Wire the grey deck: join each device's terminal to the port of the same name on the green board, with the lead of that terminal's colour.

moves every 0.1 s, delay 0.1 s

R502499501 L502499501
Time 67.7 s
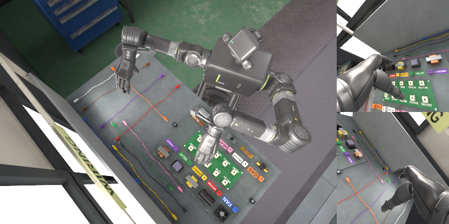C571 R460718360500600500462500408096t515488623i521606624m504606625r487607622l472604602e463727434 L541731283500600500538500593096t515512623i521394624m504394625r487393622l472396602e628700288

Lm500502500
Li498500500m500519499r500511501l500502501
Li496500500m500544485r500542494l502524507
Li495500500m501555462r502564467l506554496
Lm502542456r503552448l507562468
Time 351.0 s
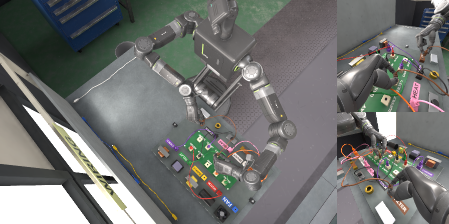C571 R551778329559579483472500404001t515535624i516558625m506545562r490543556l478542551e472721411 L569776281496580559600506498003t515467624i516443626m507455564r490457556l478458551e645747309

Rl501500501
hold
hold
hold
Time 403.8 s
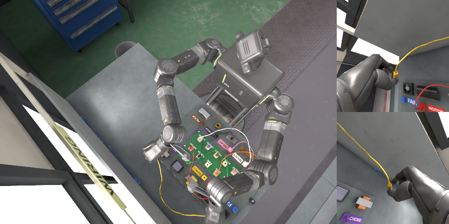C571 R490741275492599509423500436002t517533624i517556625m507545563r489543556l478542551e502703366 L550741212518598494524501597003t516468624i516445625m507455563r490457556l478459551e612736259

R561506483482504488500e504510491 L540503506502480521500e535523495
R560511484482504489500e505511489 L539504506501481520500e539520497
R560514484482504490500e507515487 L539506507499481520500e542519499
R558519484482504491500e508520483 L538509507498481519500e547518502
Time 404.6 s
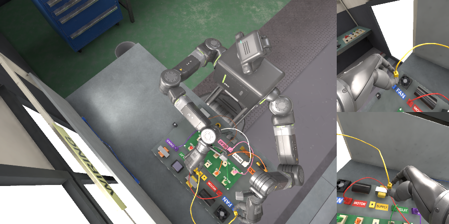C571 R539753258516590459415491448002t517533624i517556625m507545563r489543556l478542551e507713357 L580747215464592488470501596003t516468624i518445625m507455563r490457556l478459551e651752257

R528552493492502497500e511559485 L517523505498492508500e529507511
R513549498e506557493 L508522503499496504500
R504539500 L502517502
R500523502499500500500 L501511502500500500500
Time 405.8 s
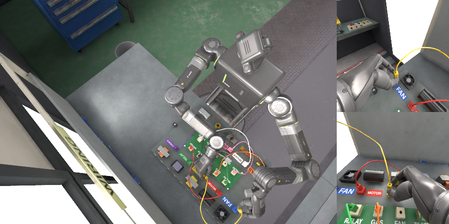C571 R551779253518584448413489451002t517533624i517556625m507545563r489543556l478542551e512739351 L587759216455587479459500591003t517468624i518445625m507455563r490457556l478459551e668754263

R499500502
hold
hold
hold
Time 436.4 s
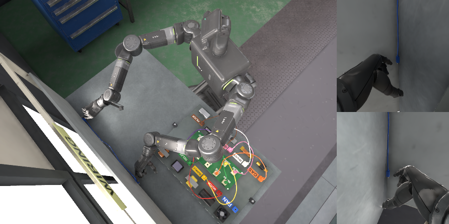C571 R383786349429562534456500410061t515495624i515599625m506544575r490540566l479539560e455734427 L474785255532562428591500541061t515505624i515402626m506456574r490460566l479461559e550719282

R499504500 L498504499
R499508499 L498508499
R499510499 L498510499
R500509500 L498509500
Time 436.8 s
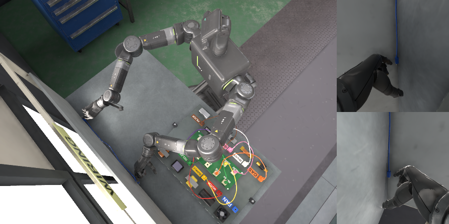C571 R382787348429562534456500410061t515495624i515599625m506544575r490540566l479539560e456736426 L473787254532562428591500541061t515505624i515402626m506456574r490460566l479461559e549721282

R500506501 L499506501
R501503501 L500503501
R501501502
R501500502
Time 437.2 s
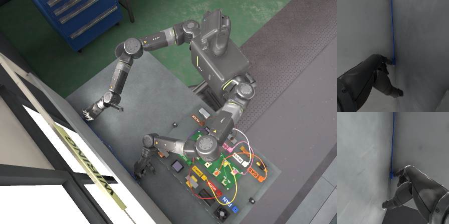C571 R382790348429562534456500410061t515495624i515599625m506544575r490540566l479539560e456737424 L472791254532562428591500541061t515505624i515402626m506456574r490460566l479461559e548723283

hold
hold
R501500501
R501501502 L501500502
R500501504 L500500504
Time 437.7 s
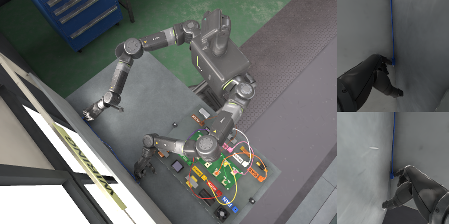C571 R382791348429562534456500410061t515495624i515599625m506544575r490540566l479539560e456738424 L472791254532562428591500541061t515505624i515402626m506456574r490460566l479461559e548723283

R498500507 L498500507
R496499512 L495500511
R494500515 L494499514
R494500515i501499500 L494499515i501500500
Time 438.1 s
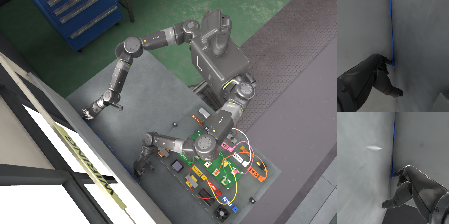C571 R381791350429562534456500410061t515495624i515599625m506544575r490540566l479539560e456738426 L471791256532562428591501541061t515505624i514401625m506456574r490460566l479461559e547723284

R495500513 L495499514e490501507
R497499509i501498500 L497500508
Ri499500500
Ri499500500
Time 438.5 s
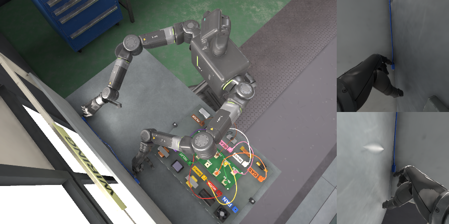C571 R379791355429562534456500410061t515495624i516598625m506544575r490540566l479539560e455738430 L469791260532562428591500541061t515505624i515401625m506456574r490460566l479461559e544723286

Ri500501500 L501498501
hold
hold
R501497500 L501496500
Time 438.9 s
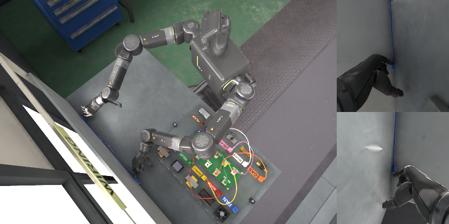C571 R379791354429562534456500410061t515495624i515598625m506544575r490540566l479539560e455738430 L469791260532562428591500541061t515505624i515401625m506456574r490460566l479461559e544723286

R502495498 L502494499
R504495495 L504494496
R505498493 L505496493
R506499491 L506498490
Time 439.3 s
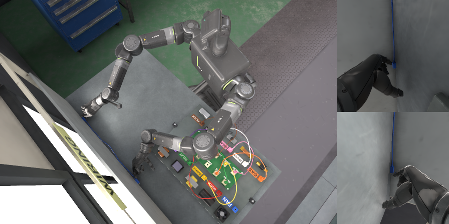C571 R379789353429562534456500410061t515495624i515599625m506544575r490540566l479539560e455737429 L470789259532562428591500541061t515505624i515401625m506456574r490460566l479461559e545722285

R506500491 L506499490
R505501493 L505501494
R503504496 L503502497
L502503499
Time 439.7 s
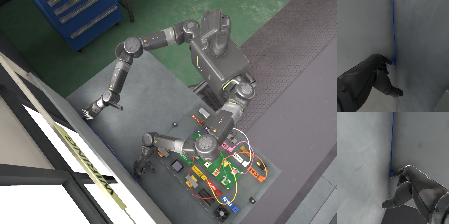C571 R381790349429562534456500410061t515495624i515599625m506544575r490540566l479539560e456738425 L472790255532562428591500541061t515505624i515401625m506456574r490460566l479461559e548722283

R501503502 L501502500
R501501502
hold
hold
hold
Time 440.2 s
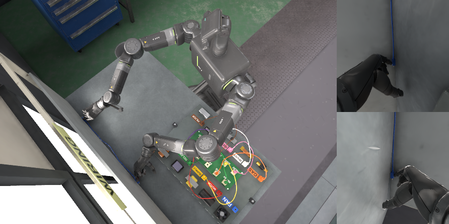C571 R381791348429562534456500410061t515495624i514599625m506544575r490540566l479539560e456739425 L472791254532562428591500541061t515505624i515401625m506456574r490460566l479461559e548723283

hold
L501500502
R501501503
R502501504 L502500503
R503500505e500498495 L503500504i500501500
R504500505i502498501 L504499505
R504499505 L504499505
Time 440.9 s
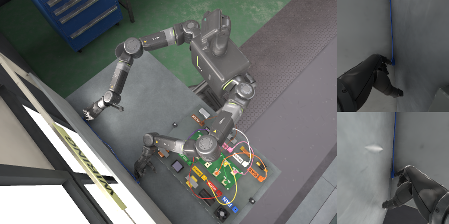C571 R382791349429562534456499410062t515495624i514600625m506544575r490540566l479539560e456738425 L472791255532562428591500541062t515505624i514400625m506456574r490460566l479461559e548723283

R505500505 L504499505
R505500505i502497501 L504499505i501501501
R504501505 L504499504
R504501506i502497500 L504500504i502501501
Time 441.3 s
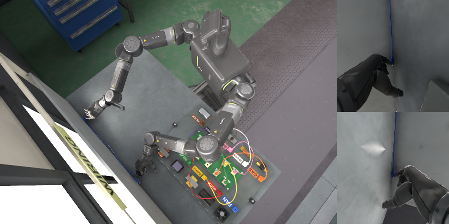C571 R383791350429562534456499410061t515495624i514599625m506544575r490540566l479539560e455737427 L474791257532562428591500541061t515505624i514401625m506456574r490460566l479461559e549723282

R504501506 L504500505
R504501506i502499500 L504500505e499498501
R504499505i500502500 L504499504e499498501
R504498505i499502500 L504498505i499500499
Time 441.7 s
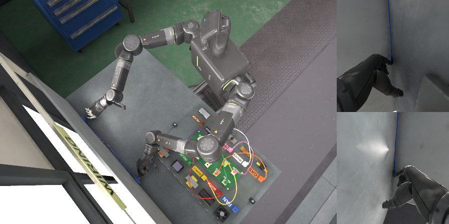C571 R385792352429562534456500410060t515495624i517596626m506544575r490540566l479539560e455737430 L475791258532562428591500541061t515505624i516402626m506456574r490460566l479461559e549722282

R504498505 L504498505i499499499
hold
L501498502
hold
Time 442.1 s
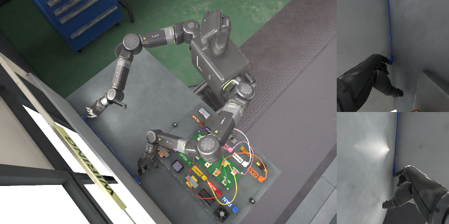C571 R386791353429562534456500410061t515495624i515598625m506544575r490540566l479539560e454737431 L476791259532562428591500541061t515505624i515401625m506456574r490460566l479461559e550721282

hold
R501496503 L497496505500501499500
R500493505 L492492510501503498500
R499488508 L482486519501506497500
R499486511 L474484527502509496500
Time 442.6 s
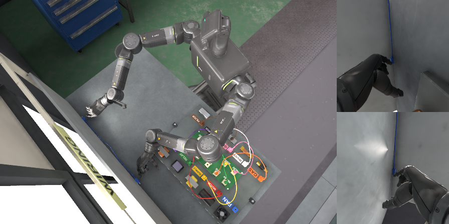C571 R386790353429562534456500410061t515495624i515598625m506544575r490540566l479539560e454736432 L475790261531562428592499539061t515505624i515401625m506456574r490460566l479461559e549721283

R499486510 L467487531501511496500e479496516
R500490508 L464493532501512498500e477500518
R500493506 L463497531500513499500e477505518
R501493505 L463498531500513500500e479506518
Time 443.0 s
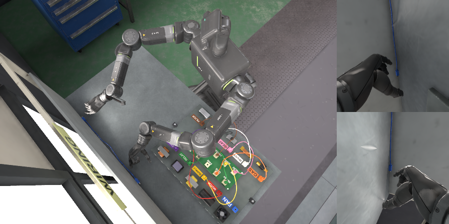C571 R385785357429562534456500410061t515495624i515598625m506544575r490540566l479539560e453734436 L462785272524561425597494525061t515505624i515401625m506456574r490460566l479461559e541718289

R501494504 L462500531500514500500e479508519
R500493505 L462499531500513501500e480508520
R500494505 L462500530500513501500e481510520
R500495505 L463501528500513501500e480512521
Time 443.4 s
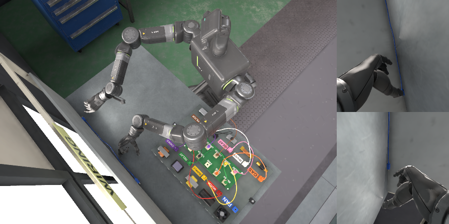C571 R385783358429562534456500410061t515495624i515598625m506544575r490540566l479539560e453732438 L446785284510562422600493507061t515505624i515401625m506456574r490460566l479461559e533720297

R500496504 L466507522500511500500
L470512516500509500500
L482517509
L492516504500502501500
